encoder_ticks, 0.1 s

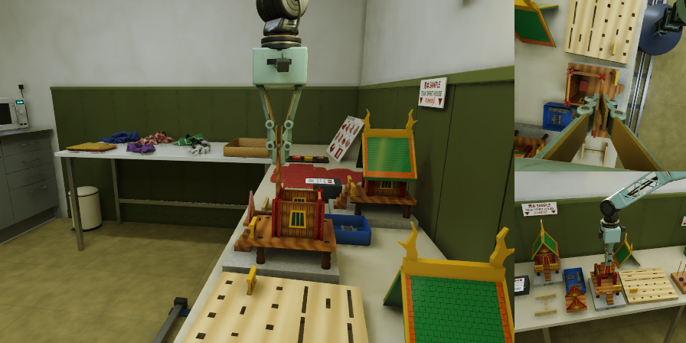R joints 45 30 100 0 49 -45, 560 -534 282, 0 0 -100, 1 100 0, 4. Torso joints 147. Camera -219 -596 427, 96 14 -23, 15 -99 0
2562,2394,3191,2047,2609,1539,4,147

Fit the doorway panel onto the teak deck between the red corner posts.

2563,2396,3193,2047,2605,1533,0,147
